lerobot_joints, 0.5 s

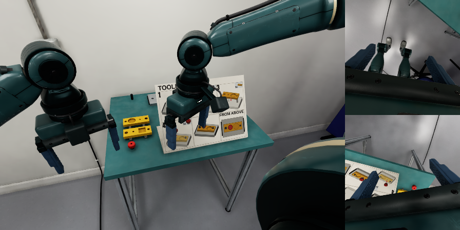R joints -28 130 31 125 118 -69 37, 357 -255 284, 0 1 -100, -22 98 1, 110. L joints 81 7 -66 93 81 -113 82, 416 -21 283, 0 0 -100, 0 -100 0, 110. Torso joints 442. Base. Head -32 37. Camera 103 -46 585, 68 -43 -60, -53 -85 0
{"right_j1.pos": -27.9, "right_j2.pos": 129.5, "right_j3.pos": 31.3, "right_j4.pos": 124.9, "right_j5.pos": 118.2, "right_j6.pos": -68.8, "right_j7.pos": 36.9, "right_grip.pos": 100, "left_j1.pos": 80.9, "left_j2.pos": 7.4, "left_j3.pos": -65.9, "left_j4.pos": 92.9, "left_j5.pos": 81.4, "left_j6.pos": -113.1, "left_j7.pos": 81.9, "left_grip.pos": 100, "t1.pos": 442.3, "forward.pos": 0.0, "left.pos": 0.0, "turn_left.pos": 0.0, "pan.pos": -32.2, "tilt.pos": 36.8}

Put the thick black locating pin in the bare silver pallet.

{"right_j1.pos": -28.4, "right_j2.pos": 129.6, "right_j3.pos": 30.9, "right_j4.pos": 125.2, "right_j5.pos": 117.6, "right_j6.pos": -68.0, "right_j7.pos": 37.2, "right_grip.pos": 100, "left_j1.pos": 80.5, "left_j2.pos": 7.6, "left_j3.pos": -66.3, "left_j4.pos": 93.2, "left_j5.pos": 81.1, "left_j6.pos": -112.6, "left_j7.pos": 81.8, "left_grip.pos": 100, "t1.pos": 450.5, "forward.pos": 0.0, "left.pos": 0.0, "turn_left.pos": 0.0, "pan.pos": -32.2, "tilt.pos": 36.8}
